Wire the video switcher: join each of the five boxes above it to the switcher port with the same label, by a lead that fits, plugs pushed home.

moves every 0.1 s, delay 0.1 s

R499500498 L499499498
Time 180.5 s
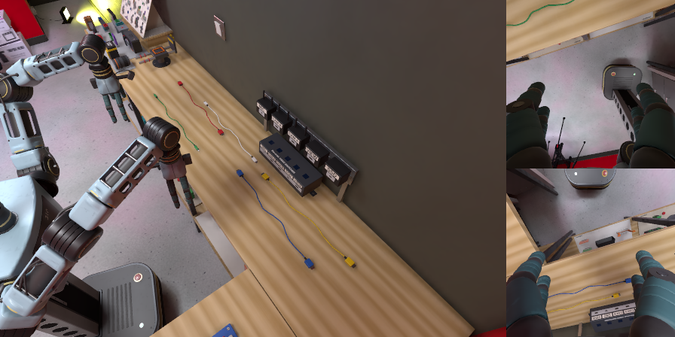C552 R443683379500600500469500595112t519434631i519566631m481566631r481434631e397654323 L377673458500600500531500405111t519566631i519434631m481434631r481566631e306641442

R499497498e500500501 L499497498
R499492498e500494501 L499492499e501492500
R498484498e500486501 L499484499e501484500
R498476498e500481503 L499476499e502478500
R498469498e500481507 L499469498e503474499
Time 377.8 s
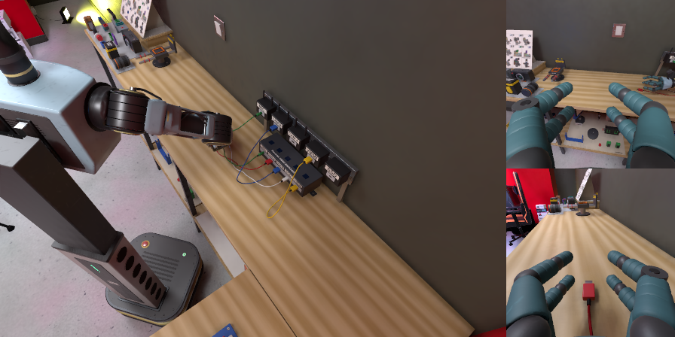C552 R439735511457520588590500544043t519470631i519529631m481530631r481470631e469662417 L299671503571521567569500428044t519530631i519470631m481470631r481530631e254587441

hold
hold
hold
R499510501t500505500i500496500m500495500r500505500
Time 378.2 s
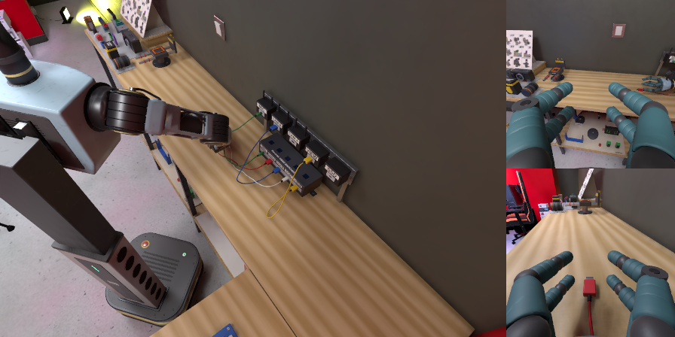C552 R438736510457521588590500544043t519470631i519529631m481530631r481470631e468662417 L299671503571521567569500428044t519530631i519470631m481470631r481530631e254587441

R498520502t500511498i500483496m500483496r500517496
R498523501t500504500i500496500m500496500r500505500
R498519500t500515495i500477492m500478492r500523492
R499511499t500497501i500505501m500505501r500495501
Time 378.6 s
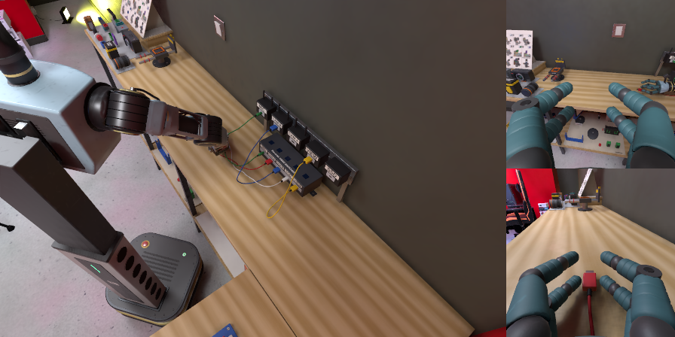C552 R438742511456520588590500545022t519480630i519518629m481518629r481482629e460667420 L299671503571521567569500428044t519530631i519470631m481470631r481530631e254587441

R500506499m500507502
Rm500510503r500490503
Rm500507502r500493502
hold
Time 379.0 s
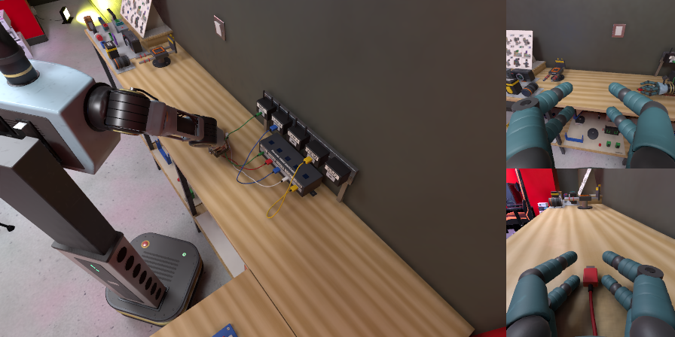C552 R438744511457520588590500544032t519475631i519524631m481524631r481476631e458669421 L299671503571521567569500428044t519530631i519470631m481470631r481530631e254587441

Rm500504501r500496501
Rt500511500i500490500m500490500r500509500
R500500500t500511497i500484496m500483495r500517495
R499499501499500500500t500525489i500463481m500461480r500539480
Rt500535476i500451459m500449457r500551457
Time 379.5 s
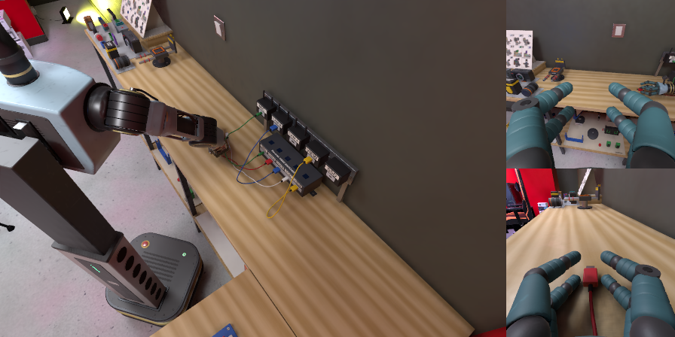C552 R438744511457521588590500544012t519485629i519514629m481517630r481484630e458669421 L299671503571521567569500428044t519530631i519470631m481470631r481530631e254587441

Rt500531477i500459459m500450452r500550451
R501500499t500523484i500470473m500453460r500547459
Rt500518489i500476481m500458469r500542468
Rt500513493i500483487m500464477r500537476
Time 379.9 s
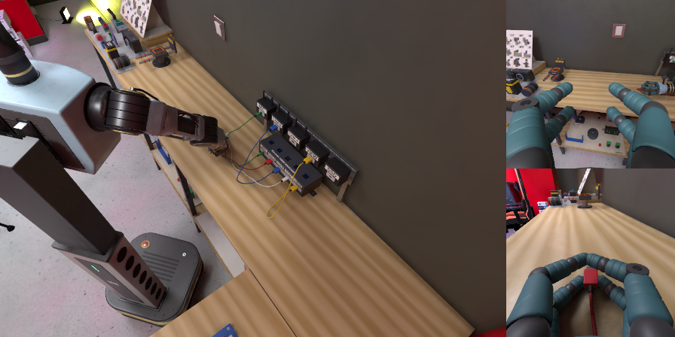C552 R438744512457521588590500544000t519492625i519501623m481515629r481485629e458668421 L299671503571521567569500428044t519530631i519470631m481470631r481530631e254587441

Rt500507497i500490494m500471485r500530484
Rt500501499i500498498m500479490r500522490
Rt500495502i500507503m500488496r500513496
Rt500489504i500516506m500497500r500503500
Rt500490504m500498500r500503500
